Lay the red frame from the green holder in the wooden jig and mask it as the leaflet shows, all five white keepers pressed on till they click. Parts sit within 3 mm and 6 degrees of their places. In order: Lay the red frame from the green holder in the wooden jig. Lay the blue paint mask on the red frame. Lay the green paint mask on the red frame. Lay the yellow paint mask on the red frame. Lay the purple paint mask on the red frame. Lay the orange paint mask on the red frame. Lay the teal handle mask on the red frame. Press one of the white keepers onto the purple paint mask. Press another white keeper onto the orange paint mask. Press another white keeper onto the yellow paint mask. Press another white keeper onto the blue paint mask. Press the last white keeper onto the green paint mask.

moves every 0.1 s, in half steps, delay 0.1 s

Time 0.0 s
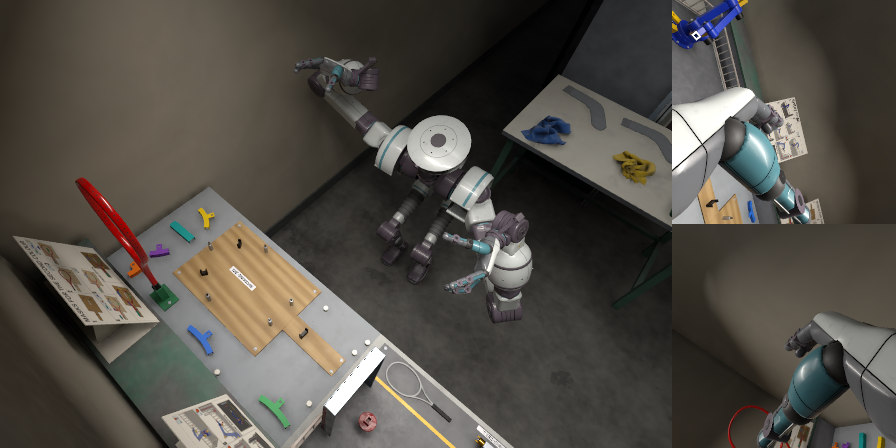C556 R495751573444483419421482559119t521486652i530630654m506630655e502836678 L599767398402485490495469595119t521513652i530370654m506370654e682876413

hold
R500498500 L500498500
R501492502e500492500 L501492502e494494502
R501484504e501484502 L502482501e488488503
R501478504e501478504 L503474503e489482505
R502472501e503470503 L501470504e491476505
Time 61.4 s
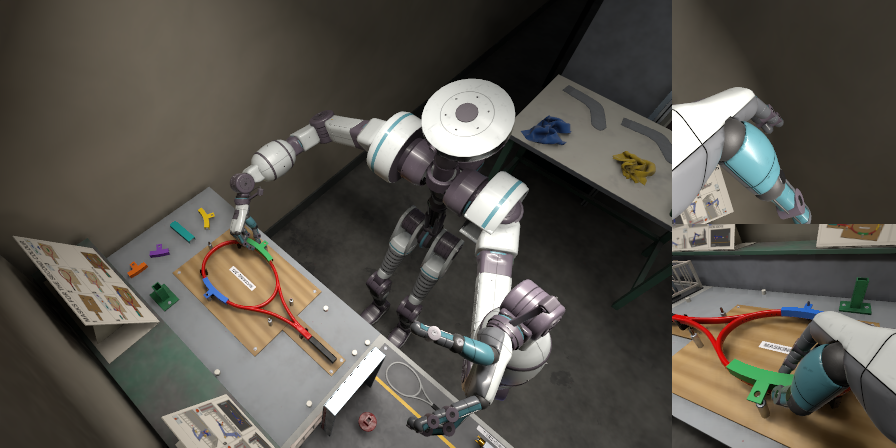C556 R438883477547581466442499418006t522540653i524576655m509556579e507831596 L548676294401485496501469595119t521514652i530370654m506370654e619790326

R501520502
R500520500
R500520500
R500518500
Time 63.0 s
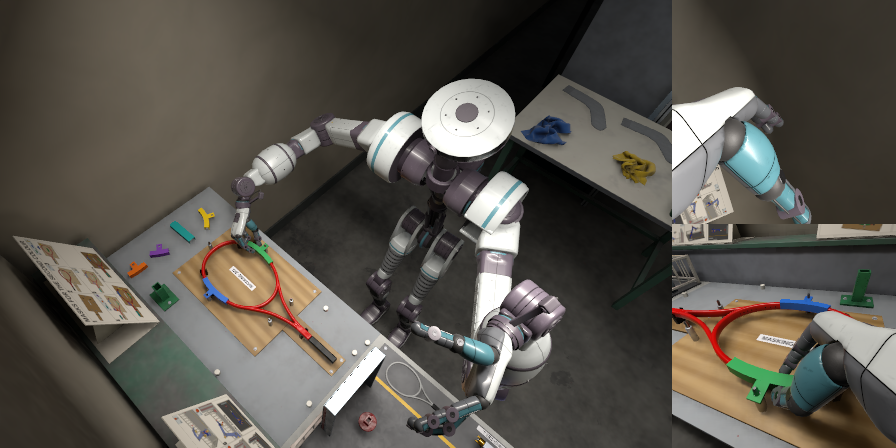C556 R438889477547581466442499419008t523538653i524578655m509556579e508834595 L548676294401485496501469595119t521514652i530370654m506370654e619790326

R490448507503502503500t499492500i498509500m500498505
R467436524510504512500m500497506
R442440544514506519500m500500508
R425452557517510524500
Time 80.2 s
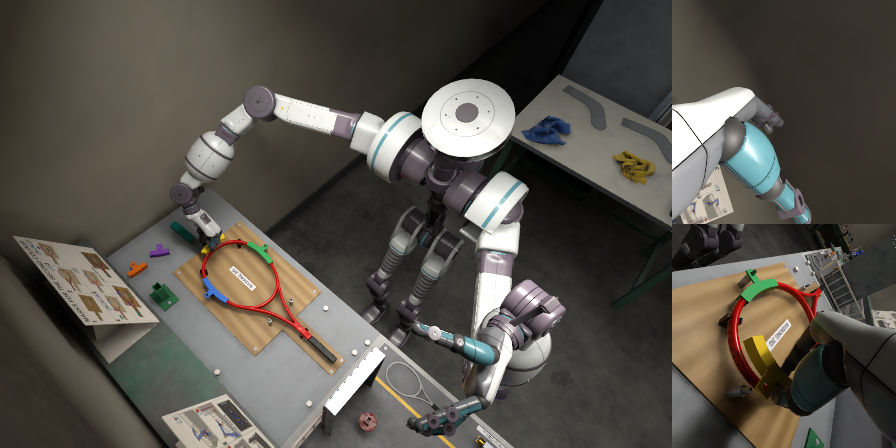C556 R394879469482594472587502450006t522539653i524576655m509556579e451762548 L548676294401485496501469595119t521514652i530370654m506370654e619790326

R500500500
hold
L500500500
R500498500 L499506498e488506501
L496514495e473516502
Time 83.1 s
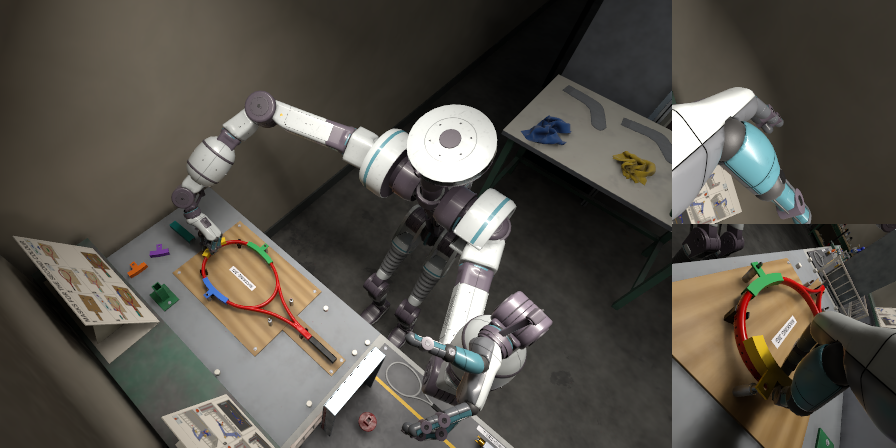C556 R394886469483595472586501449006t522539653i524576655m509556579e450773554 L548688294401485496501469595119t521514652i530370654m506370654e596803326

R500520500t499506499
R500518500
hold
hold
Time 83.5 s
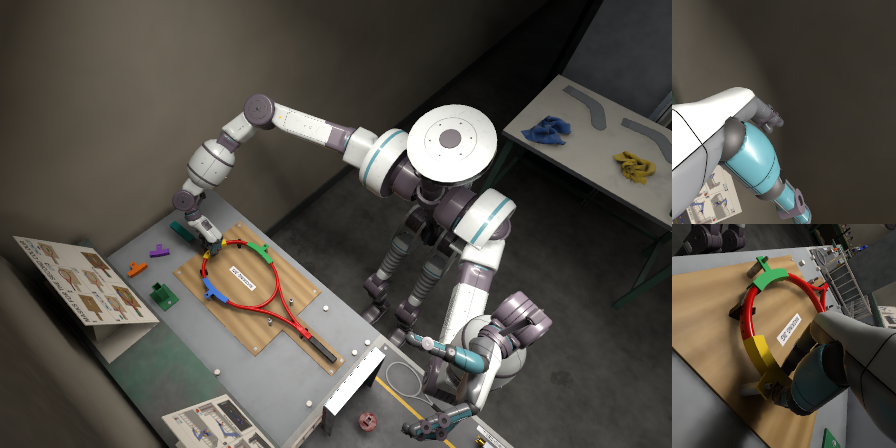C556 R394890468482595472586501449006t522539653i524576655m509556579e449775552 L548689294401485496501469595119t521514652i530370654m506370654e596803326

Rt500508498i501493498
Rt500506498i501494498
Rt500505499i501496499
Rt500501500i500499500
Rt500499500i500501500
R501500502
Rt500499500i500501500
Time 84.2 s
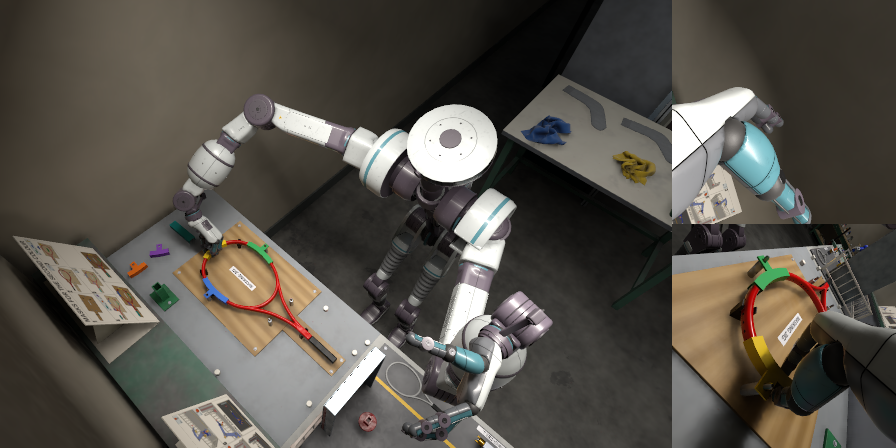C556 R394890469482594472586501449008t521538653i524576655m509556579e449775552 L548689294401485496501469595119t521514652i530370654m506370654e596803326

R499500502t500499500i500501500
R499496502t500497500i499503500
R502474499502504499500t500494500i499507500m500499503
R507450496503512497500t500491500i498510500m500500505
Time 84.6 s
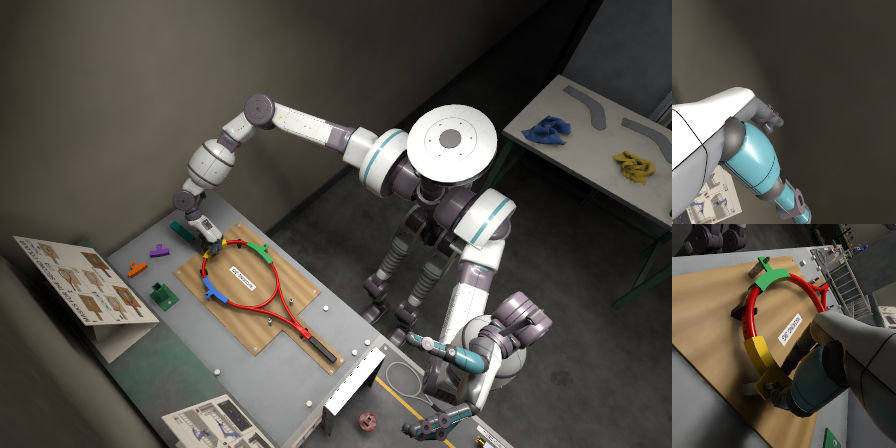C556 R394889469482595473586501449011t521536653i523579655m509556580e449775552 L548689294401485496501469595119t521514652i530370654m506370654e596803326

R516444491508530491500i499508500m500499508
R528454488511546486500m500500506
R531464485510552485500m500501504
R530472487509554483500m500500503
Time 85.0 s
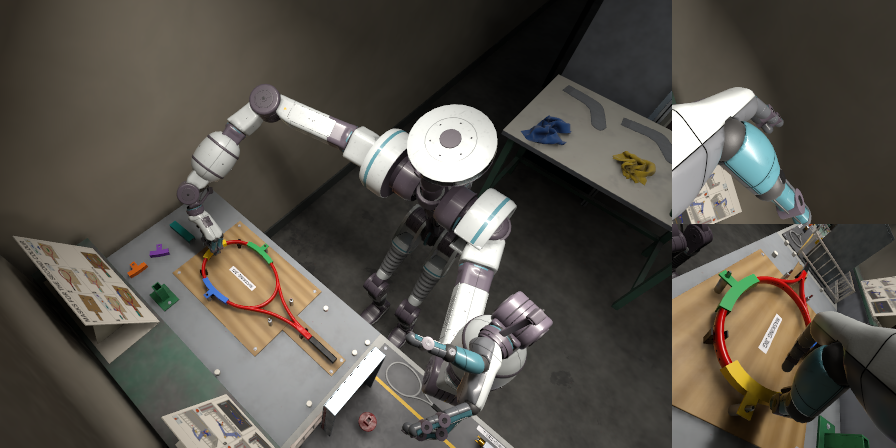C556 R397879468483597481574500433023t521528653i522588655m509555587e453772560 L548688294401485496501469595119t521514652i530370654m506370654e596803326

R528476488507554481500m500500503e517498537
R528478488505552480500
R526480488503552480500m500500502
R529486492502554479500 L498506499
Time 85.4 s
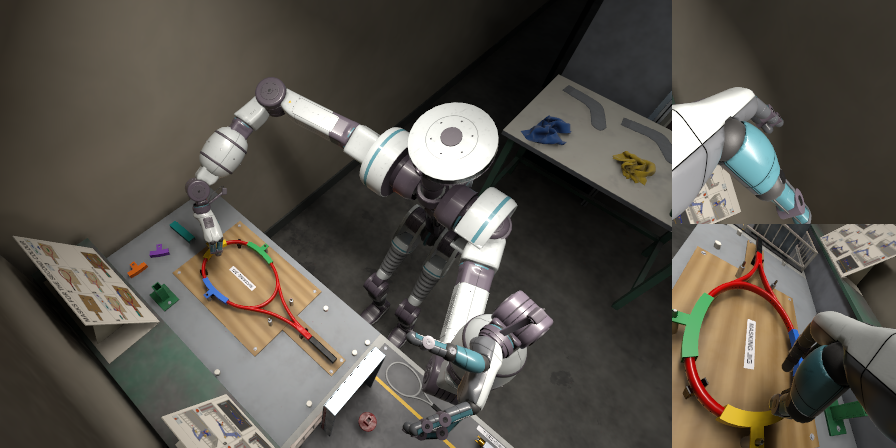C556 R404873465491599493541497409024t521528653i522588655m509555591e458771569 L548688294401484496501469595119t521514652i530370654m506370654e597803326

R526482490498554480500m500500502e532564559
R524484491496554480500e542598565
R525488493494554481500e552626564
R523486493492554481500e553622551
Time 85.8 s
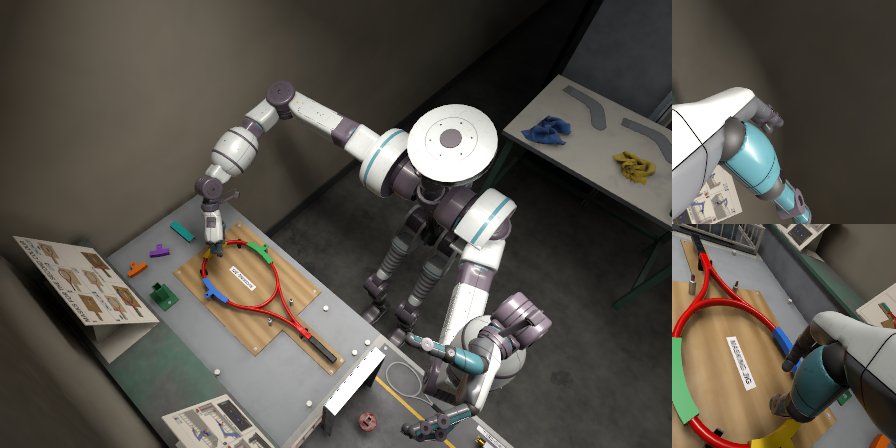C556 R411870463506600494496494400024t521527653i522588655m509555593e465783580 L548689294401485496501469595119t521514652i530370654m506370654e596804326

R523486493491554482500e552598543
R524488495491554482500e548572536
R524492495489554482500e547558534
R522492496485554486500
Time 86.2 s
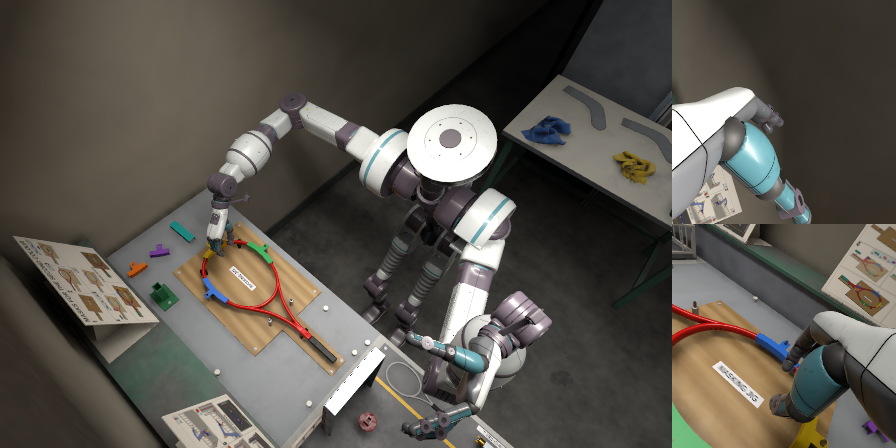C556 R415867461514598485461491408024t521527653i522588655m509555593e476804589 L548689294401485496501469595119t521514652i530370654m506370654e596803326

R522494496484554488500
R520496498484552488500
R518496497485546490500
R513498496488538493500
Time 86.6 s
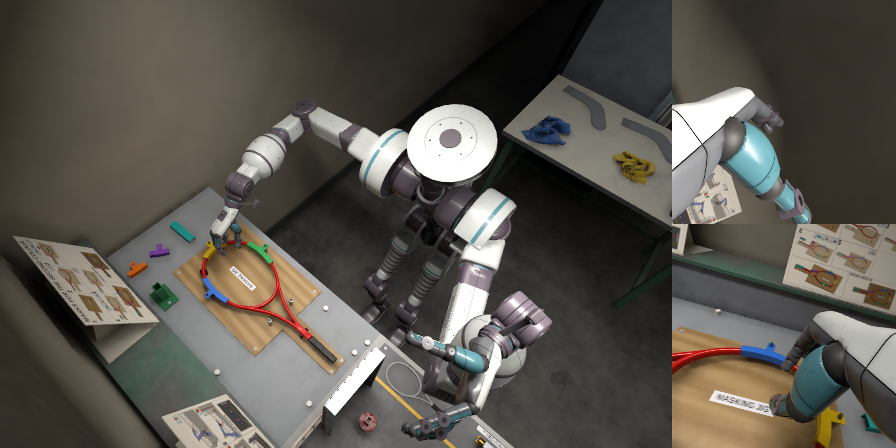C556 R420865460514593466424488436024t521527653i522588655m509555593e487816595 L548688294401485496501469595119t521514652i530370654m506370654e596803326

R508500498493522498500
hold
R500502500500502500500
hold
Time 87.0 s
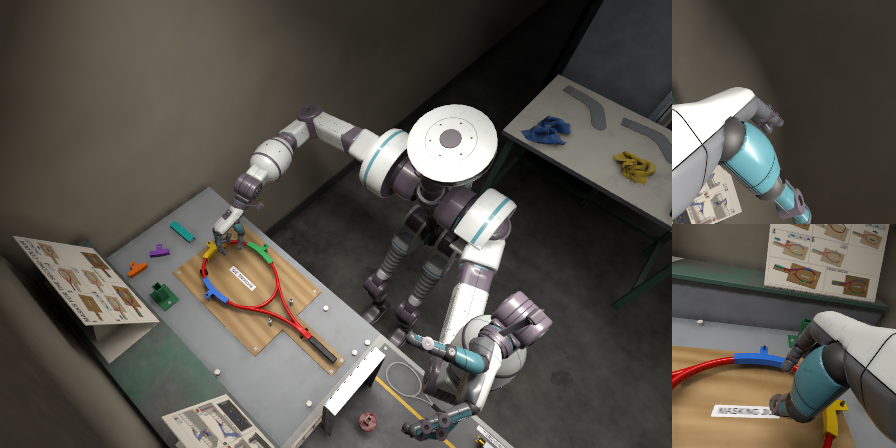C556 R421865459511591460416487447024t521527653i522588655m509555593e492824596 L548689294401485496501469595119t521514652i530370654m506370654e596803326

hold
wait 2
R500492500e503506497 L503490503e493492504
R499472498498500501500e512522490 L507468508498500501500e479472514
R497452497e518526484 L510446512497500503500e472450525
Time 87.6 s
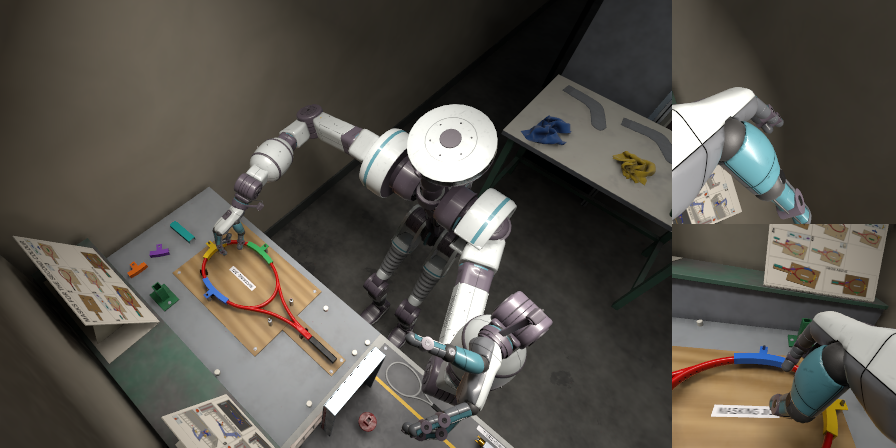C556 R422864459511591460416487448024t521527653i522588655m509555593e493825596 L548688294401485496501469595119t521514652i530370654m506370654e596803326

R498446499499500502500e515516481 L507440510e472444533
R500452500e514506483 L503450503e474446539
R502470501501500498500e514504483 L496472493e477462542
R502492501e514506485 L487498485503498497500e479484542
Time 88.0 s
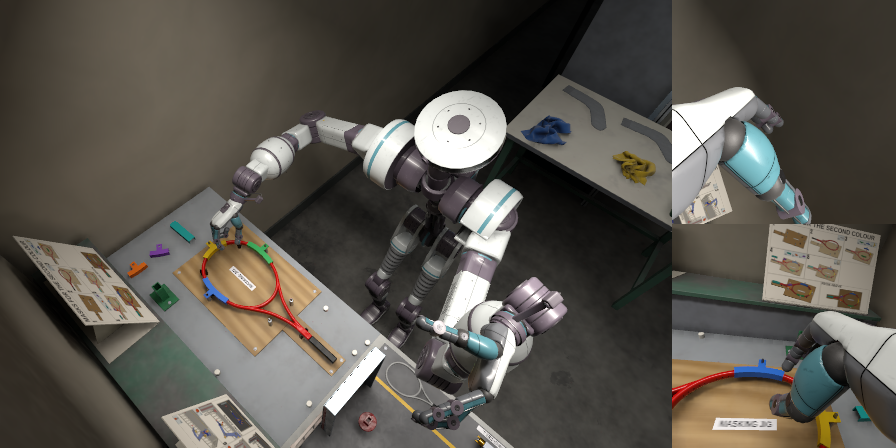C556 R421853459509591459416485448024t521527653i522588655m509555593e496828593 L550675297402483497502471596119t521514652i530370654m506370654e590790332

R502510501503500497500e511512488 L482518482e479502529
R502512501 Le486506510
R500504500 L497506497502500499500
L506490505
